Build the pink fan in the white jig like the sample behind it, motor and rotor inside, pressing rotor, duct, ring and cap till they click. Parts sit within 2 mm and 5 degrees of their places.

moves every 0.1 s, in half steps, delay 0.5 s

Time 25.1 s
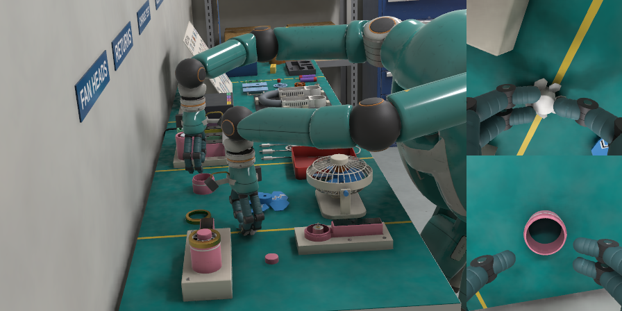C520 R472651642501600501485501401058t500462636i512537637m488537637e518589700 L500664577500600499464501593014t500517630i512488630m488484631e561596535

L576464468500522500500t500494497m500507496
L580468467500522500500i500503499m500508495
L580474467500522497500t500493497
L582482466500524497500m500509495
L580490467500524497500i500503499
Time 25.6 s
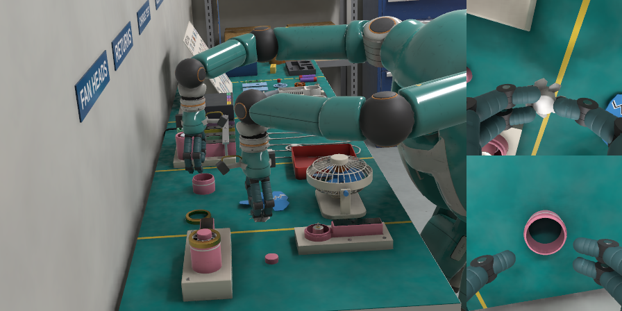C520 R472651642501600501485501401058t500462636i512537637m488537637e518589700 L511654573500600500481500598014t500517630i512488630m488484631e567589521

L570502471500522497500
L556514475502522499500
L535522485500522500500i500502499m500508496
L518524493499520498500t500494497i500501500m500507496
L506516498500514497500
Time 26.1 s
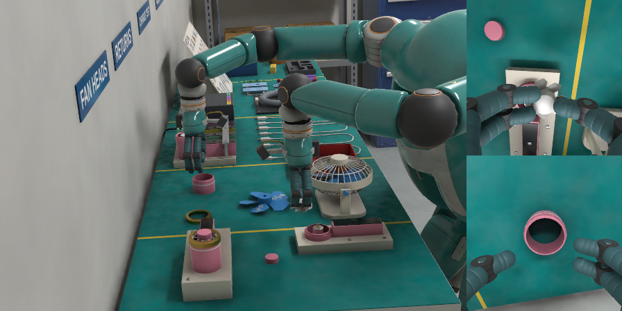C520 R472651642501600501485501401058t500462636i512537637m488537637e518589700 L533646564499600500503500600013t500517630i512489630m488485631e581585503

hold
L500502500500500500500
hold
L497500503
L481500506503500500500
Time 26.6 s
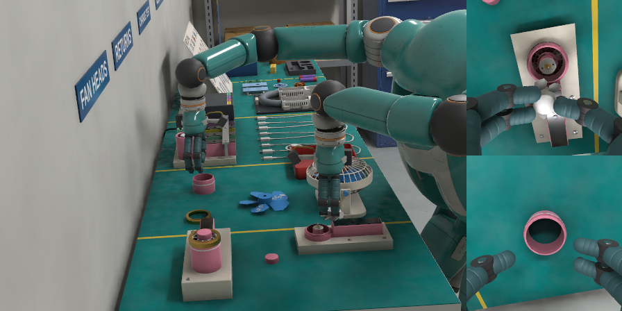C520 R472651642501600501485501401058t500462636i512537637m488537637e518589700 L544651559500600500523500597013t500517630i512489631m488485631e587587498

L468500509506500500500
L467500511506500500500
L471502509
L483504504
L496508501
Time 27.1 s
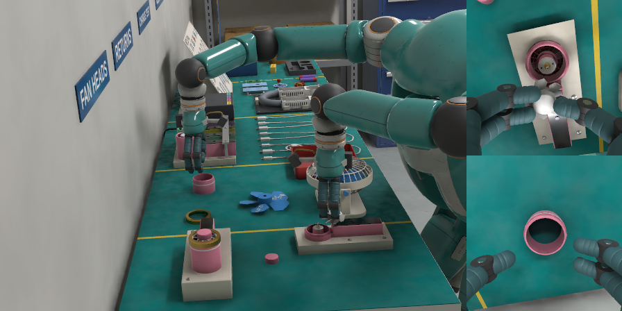C520 R472651642501600501485501401058t500462636i512537637m488537637e518589700 L544651559500600500524500597013t500517630i512489631m488484631e586588499

L500510500
L502510499
L500510500
L500512500
L500510500
